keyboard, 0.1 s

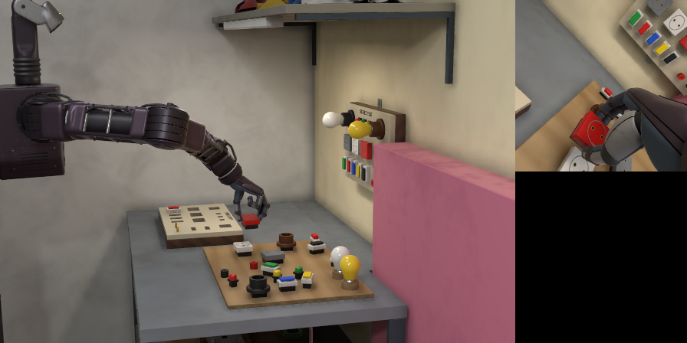R -26 463 1850, 0 100 0, 96 0 28, 38, tips 13 12 105, 20 63 106, 5 63 105, -8 34 49, -18 34 44. Base. Camera 564, 0 18 98, 100 2 0

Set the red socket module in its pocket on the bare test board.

> a13 w19 x14
